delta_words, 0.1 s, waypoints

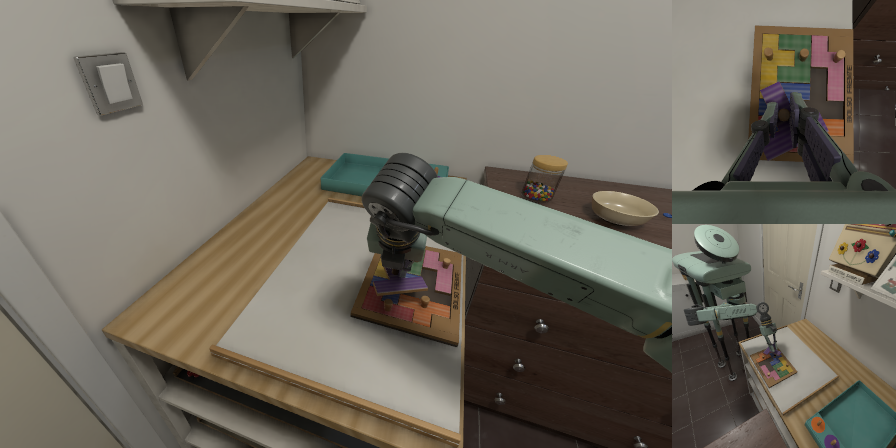R 114 378 441, 16 86 49, 95 0 -31, 15. Base. Camera 1280, 0 55 83, 100 0 0

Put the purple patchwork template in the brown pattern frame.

R right 46 down 4 away 14 cw 17 close 15 B500500500
